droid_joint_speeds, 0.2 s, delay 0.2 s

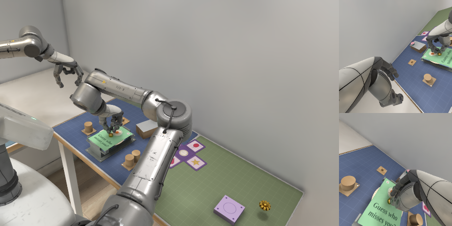R joints 104 17 -73 86 -114 96 -82, 548 163 904, -1 0 -100, 99 -16 -1, 2, tips 17 43 133, 25 61 134, 7 61 134, -10 44 66. L joints 102 101 -87 116 107 -56 8, 576 410 1017, 0 0 -100, -88 48 0, 47, tips 13 -19 134, 26 -82 135, 7 -82 135, -11 -44 71. Torso joints 548. Base. Camera -104 -460 1614, 72 40 -57, 52 -85 7

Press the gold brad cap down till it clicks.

[0.09, 0.42, 0.14, 0.38, 0.22, 0.14, -0.05, 0.65, -0.006, -0.037, 0.001, -0.001, 0.035, 0.000, 0.000, 0.034, 0.000, 0.000, 0.000, 0.000, 0.00, 0.00, 0.00, 0.00, 0.00, 0.00, 0.00, 0.55, 0.000, 0.000, 0.000, 0.000, 0.000, 0.000, 0.000, 0.000, 0.000, 0.000, 0.000, 0.000, 0.000, 0.000, 0.000, 0.00]
